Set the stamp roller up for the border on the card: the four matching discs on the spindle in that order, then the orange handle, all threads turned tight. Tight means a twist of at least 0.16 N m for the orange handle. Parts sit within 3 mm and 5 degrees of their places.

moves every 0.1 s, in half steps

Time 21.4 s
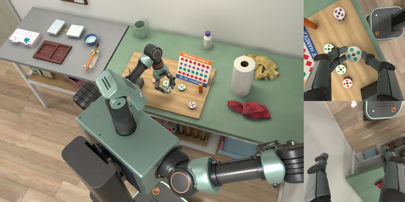C556 R570840374500600500427500568126t500425646i512574647m488574647e569713334 L473852502521594474422500438031t500524645i512476646m488475646e411817459

L415440535t500489496i500510497m500508498
L419440532t500490497m500507498
L421440534
L419440534
L417442534500504500500
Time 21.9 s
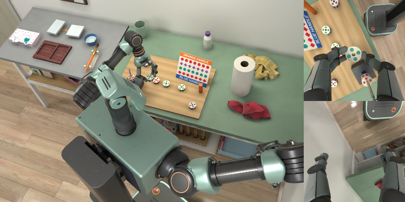C556 R570840374500600500427500568126t500425646i512574647m488574647e569713334 L453838511521594474422500437031t500524645i512476646m488475646e387804472

L415444535
L413450535498504500500
L415458533498504500500
L426470529500504498500
L441482524
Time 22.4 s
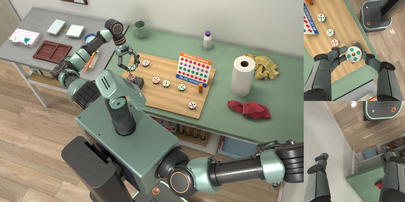C556 R570840374500600500427500568126t500425646i512574647m488574647e569713334 L430825521520594473420500440031t500524645i512476646m488475646e366781478

L462496513500502500500
L483508505
L494510499
L498504498
hold
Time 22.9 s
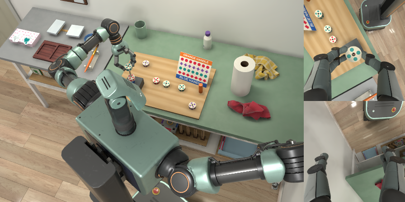C556 R570840374500600500427500568126t500425646i512574647m488574647e569713334 L426827522520594473419500441031t500524645i512476646m488475646e363777478

hold
hold
hold
L499498496
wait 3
L498504498
L498512498
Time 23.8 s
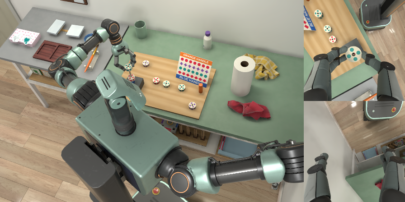C556 R570840374500600500427500568126t500425646i512574647m488574647e569713334 L426828522520594473419500441031t500524645i512476646m488475646e363777478

L500516498
L500514498
L498514498
L499518496
L499530496
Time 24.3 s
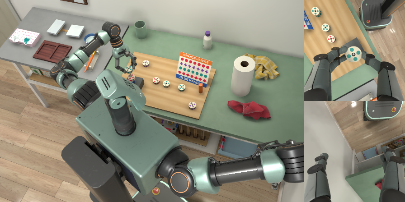C556 R570840374500600500427500568126t500425646i512574647m488574647e569713334 L426833522520594473419500441031t500524645i512476646m488475646e364781477

L500544498
L500552498
L500550498
L497538496
L497522496
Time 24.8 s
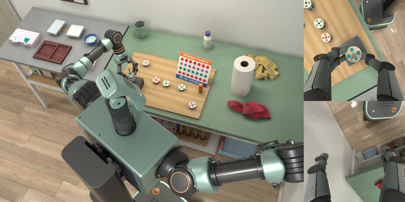C556 R570840374500600500427500568126t500425646i512574647m488574647e569713334 L426845522520594473419500441031t500524645i512476646m488475646e367789474

hold
L500502498t500488496
Lt500487496i500512497m500509499
Lt500485495i500513496m500510498
Lt500488496i500511497m500508498
Lt500496499i500504499m500503499
Lt500501500i500499500m500499500
Lt500502500i500498500m500498500
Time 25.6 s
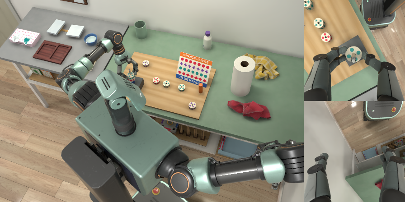C556 R570840374500600500427500568126t500425646i512574647m488574647e569713334 L426845522520594473419500441033t500525645i512475646m488474646e368790474

Lt500503500i500497500m500496500
Lt500504500i500496500m500496500
Lt500506500i500494500m500495500
Lm500497500
Li500497500
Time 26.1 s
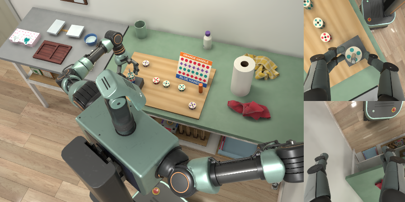C556 R570840374500600500427500568126t500425646i512574647m488574647e569713334 L426846522520594473419500441046t500532645i512469646m488469646e368790474

hold
L498498498
L498496498
L498494498
L500480498
L498468500500498500500
L494466513500490500500
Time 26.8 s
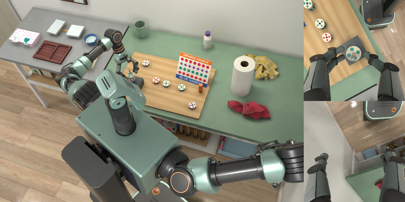C556 R570840374500600500427500568126t500425646i512574647m488574647e569713334 L426842523520594473420500440046t500532645i512469646m488469646e367788475

L491476528500478500500
L491494549500462500500
L496514564500450500500
L509526569502444500500
L524532569502440500500
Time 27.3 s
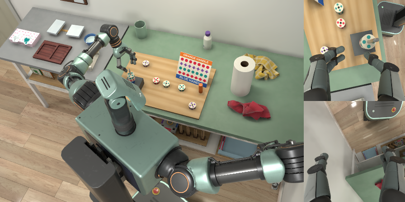C556 R570840374500600500427500568126t500425646i512574647m488574647e569713334 L425842535527594480442499419046t500532645i512469646m488469646e371789477

L537532566502438500500
L547532562502438502500
L550532560502438502500
L550534560502438500500
L543534555502444500500
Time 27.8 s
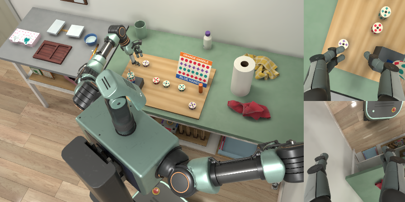C556 R570840374500600500427500568126t500425646i512574647m488574647e569713334 L438852554534594499500499400046t500532645i512469646m488469646e389796480

L533534546502454502500
L520532531502470502500
L509526513502486500500
L500516502
L498506500
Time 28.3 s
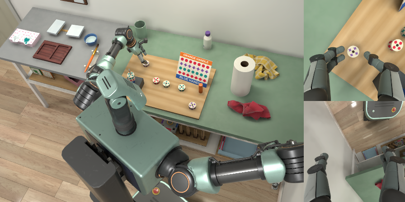C556 R570840374500600500427500568126t500425646i512574647m488574647e569713334 L443860562532594508524500403046t500532645i512469646m488469646e399797482

L500500498500500500500
hold
hold
hold
L500512498
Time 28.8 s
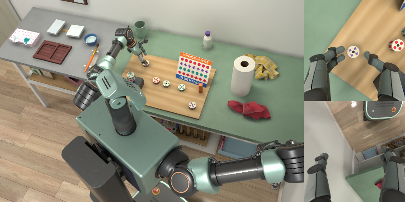C556 R570840374500600500427500568126t500425646i512574647m488574647e569713334 L443860562532594508524500403046t500532645i512469646m488469646e399797482

L500528498
L502538498
L500536498
L498528498
L499516496
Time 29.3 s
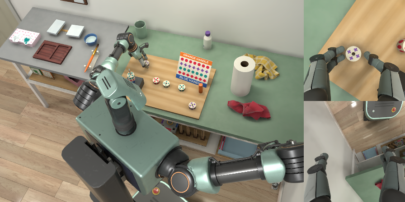C556 R570840374500600500427500568126t500425646i512574647m488574647e569713334 L443870562532594508524500403046t500532645i512469646m488469646e403798482

L499506496
hold
L500498498
hold
Lt500497500i500504500m500503500
Lt500489500i500512500m500511500
hold
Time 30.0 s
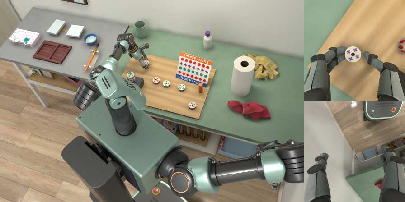C556 R570840374500600500427500568126t500425646i512574647m488574647e569713334 L443871562532594508524500403039t500529645i512472646m488472646e404798482

Lt500490500i500510500m500510500
Lt500498499i500502499m500501499
Lt500491496i500506497m500505497
Lt500484494i500511496m500510496
Li500511496m500511497
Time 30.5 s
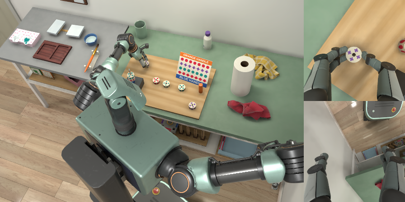C556 R570840374500600500427500568126t500425646i512574647m488574647e569713334 L443871562532594508524500403032t500525645i512476646m488476646e404798482

L500494498t500484495i500513496m500512497
L497478496m500513497
L495458493500506500500
L490440478500518500500
L482428461500532500500
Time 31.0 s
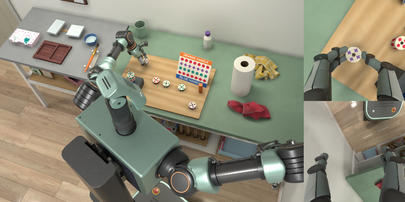C556 R570840374500600500427500568126t500425646i512574647m488574647e569713334 L442863560533594506518500402030t500524645i512477646m488476646e398798481

L476420450500546500500
L474416442500554500500
L474414440500558500500
L474414440498558498500
L474414438498558498500
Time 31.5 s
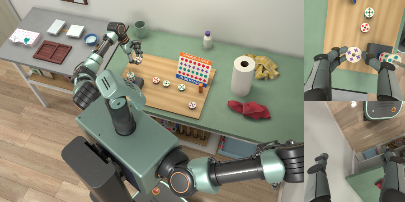C556 R570840374500600500427500568126t500425646i512574647m488574647e569713334 L436841545531594491471501404030t500524645i512477646m488476646e381793480

L471420436498558500500
L470428428498562500500
L469444426498558498500
L473462432500550498500
L477478445500540500500
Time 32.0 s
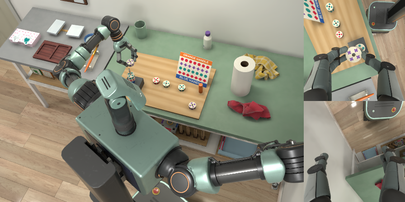C556 R570840374500600500427500568126t500425646i512574647m488574647e569713334 L429826528523594477430500429030t500524645i512477646m488476646e365779479

L485498464498526500500
L493510483498512498500
L497510493
L497504496
L498500498
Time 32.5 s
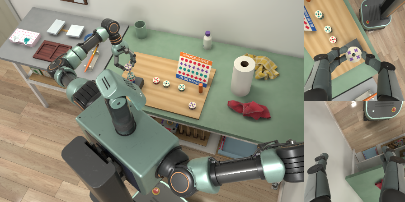C556 R570840374500600500427500568126t500425646i512574647m488574647e569713334 L427826522520594473419500441030t500524645i512477646m488476646e362776478

hold
hold
hold
L498504500
L498512500
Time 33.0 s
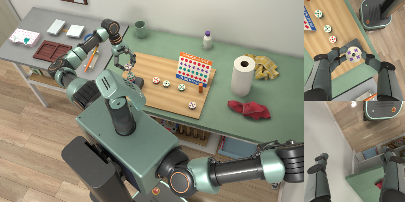C556 R570840374500600500427500568126t500425646i512574647m488574647e569713334 L426828522520594473419500441030t500524645i512477646m488476646e363777478

L500516500
L500516498
L500516498
L499522496
L499534496
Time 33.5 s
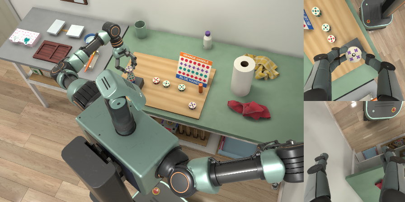C556 R570840374500600500427500568126t500425646i512574647m488574647e569713334 L427833522520594473419500441030t500524645i512477646m488476646e364781477

L498544498
L500538498
L500524498
L498510498
hold
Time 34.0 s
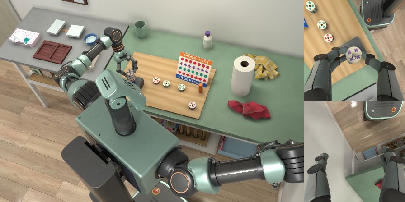C556 R570840373500600500427500568126t500425646i512574647m488574647e569713334 L427840522520594473419500441030t500524645i512477646m488476646e366787475

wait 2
Lt500488497i500509498m500510498
Lt500496499i500503499m500503499
Lt500501500i500499500m500499500
Lt500502500i500498500m500498500
Lt500503500i500497500m500497500
Lt500504500i500496500m500496500
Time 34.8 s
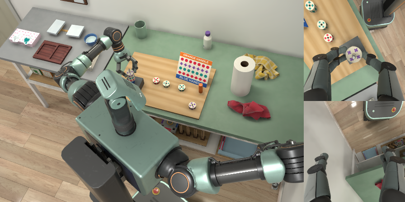C556 R570840374500600500427500568126t500425646i512574647m488574647e569713334 L426841523520594473419500441035t500527645i512474646m488474646e366787475

Lt500506500i500494500m500495500
hold
hold
Lm500498500
hold
L500496498
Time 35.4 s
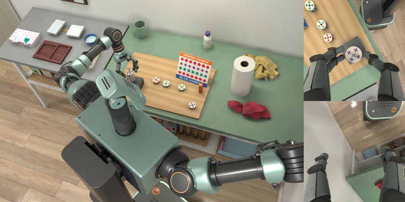C556 R570840374500600500427500568126t500425646i512574647m488574647e569713334 L426841523520594473419500441047t500532645i512469646m488469646e366787475

L500494498
L500482498
L501470496
L511468492
L522476488500496500500
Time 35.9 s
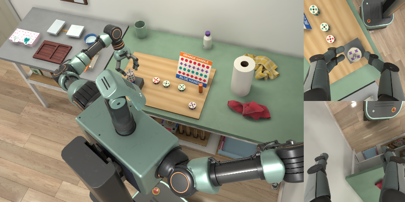C556 R570840374500600500427500568126t500425646i512574647m488574647e569713334 L427836522520594473419500441047t500532645i512469646m488468646e366784476

L540500486500492500500
L557522487500490500500
L571540498500490500500
L576550514500490500500
L574554526500490500500
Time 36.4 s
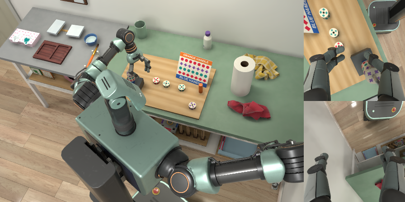C556 R570840374500600500427500568126t500425646i512574647m488574647e569713334 L443843522522594475425500434047t500532645i512469646m488468646e382799474

L570556533502492500500
L559556533
L544554528502496500500
L525544515
L511534506
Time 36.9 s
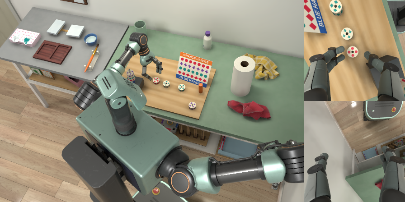C556 R570841374500600500427500568126t500425646i512574647m488574647e569713334 L458858529523594475428500431047t500532645i512469646m488468646e404806475

L500518502
hold
L498500498
hold
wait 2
L500514498
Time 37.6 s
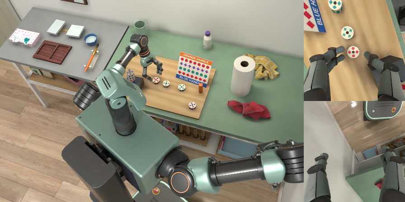C556 R570840374500600500427500568126t500425646i512574647m488574647e569713334 L458860530523594476428500431047t500532645i512469646m488468646e405806474

L498530498
L498538498
L498534500500500502500
L500526498
L500518498
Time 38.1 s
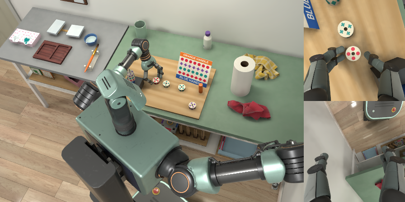C556 R570840374500600500427500568126t500425646i512574647m488574647e569713334 L458869530523594476428500431047t500532645i512469646m488468646e407807473

L498508498
hold
L498498498
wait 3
Lt500492500i500508500m500508500
Lt500489500i500511500m500511500
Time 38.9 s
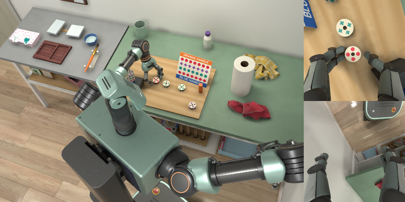C556 R570840374500600500427500568126t500425646i512574647m488574647e569713334 L458871530523594476428500431044t500531645i512470646m488470646e408807473

Lt500489500i500512500m500511500
Lt500499500i500501500m500501500
Lt500494498i500504499m500503499
Lt500487495i500508497m500508497
Lt500484494i500512496m500511496
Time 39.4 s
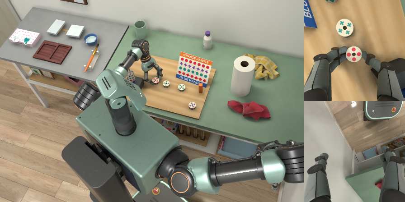C556 R570840374500600500427500568126t500425646i512574647m488574647e569713334 L458870530523594476428500431032t500525645i512475647m488476646e408807473

hold
L500486498t500484495i500514496m500513497
L498468498
L489444496500502500500i500513496
L476422492
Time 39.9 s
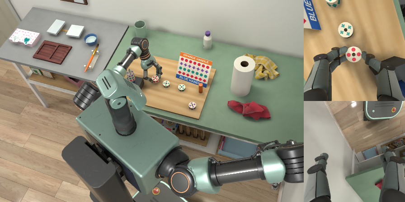C556 R570840374500600500427500568126t500425646i512574647m488574647e569713334 L457864530522594476428500431030t500524645i512476646m488477646e405807474

L465408488500504500500
L457402486500508498500
L451402487498508498500
L447402488498508500500
L440406485500508500500
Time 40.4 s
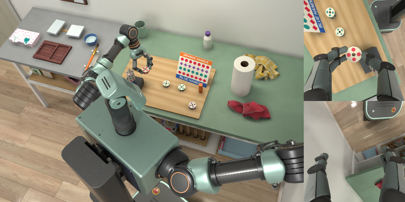C556 R570840374500600500427500568126t500425646i512574647m488574647e569713334 L445839527521594475424500435030t500524645i512476646m488477646e388799477

L431418483500508500500
L427436482498508500500
L429456481498508498500
L446480484498506498500
L469502490
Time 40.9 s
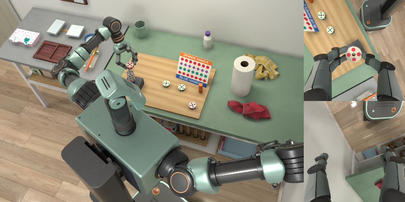C556 R570840374500600500427500568126t500425646i512574647m488574647e569713334 L429825523520594474420500440030t500524645i512476646m488477646e364779479

L487512494
L495508497
L498502498
hold
hold
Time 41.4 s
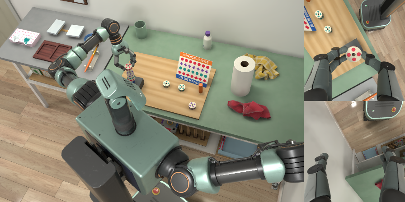C556 R570840374500600500427500568126t500425646i512574647m488574647e569713334 L427826522520594473419500441030t500524645i512476646m488477646e363777478

hold
L498504500
L498510502
L498512500
L498512498
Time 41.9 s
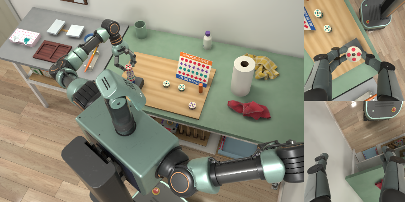C556 R570840374500600500427500568126t500425646i512574647m488574647e569713334 L426828523520594473419500441030t500524645i512476646m488477646e364779478

L498514498
L500516498
L501520496
L499522496
L498520498
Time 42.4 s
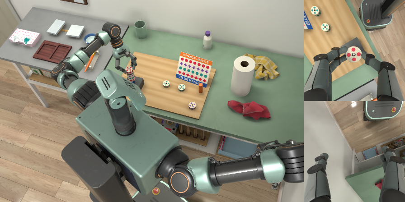C556 R570840374500600500427500568126t500425646i512574647m488574647e569713334 L426833523520594473419500441030t500524645i512476646m488477646e365782477

L500516498
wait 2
L498502498
hold
Lt500488496i500510497m500510497
Lt500496499i500503499m500503499
Lt500501500i500499500m500499500
Lt500502500i500498500m500498500
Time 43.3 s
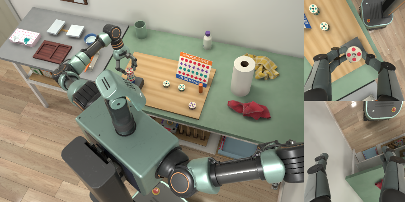C556 R570840373500600500427500568126t500425646i512574647m488574647e569713334 L426836523520594473419500441032t500525645i512476646m488476646e365784476

Lt500503500i500497500m500497500
Lt500504500i500496500m500496500
Lt500506500i500494500m500494500
Li500496500
hold
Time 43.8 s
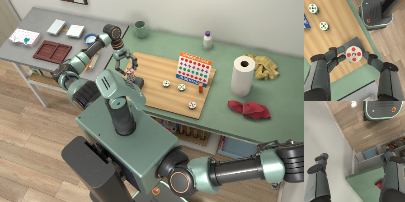C556 R570840374500600500427500568126t500425646i512574647m488574647e569713334 L426836523520594473419500441045t500531645i512470646m488470646e365784476

Li500499500
hold
L500496498
L500492498
L499480496
L503468495502498500500
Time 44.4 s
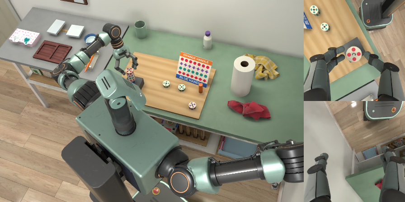C556 R570840374500600500427500568126t500425646i512574647m488574647e569713334 L427834523520594473419500441047t500533645i512469646m488469646e365783476

L523470492502488502500
L544480487503478504500
L562492484505470503500
L574504482505466503500
L576514481505464505500
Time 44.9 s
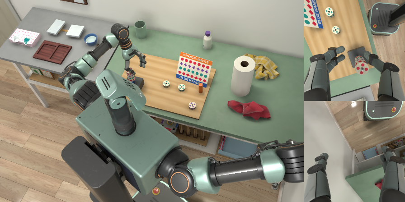C556 R570840374500600500427500568126t500425646i512574647m488574647e569713334 L441831519522596481436500423047t500533645i512469646m488469646e371789476

L578518481505464505500
L580520482503462506500
L579522485503462506500
L581522486503462506500
L581520486503464506500
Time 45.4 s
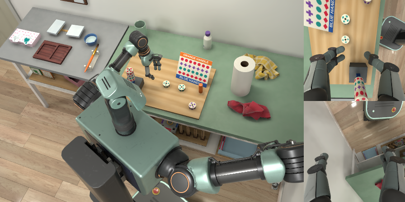C556 R570840374500600500427500568126t500425646i512574647m488574647e569713334 L461837516522597491463500407047t500533645i512469646m488469646e394808470

L581518488503464507500
L581520488503462507500
L583518488503462507500
L581518488502464508500
L581514488502464510500
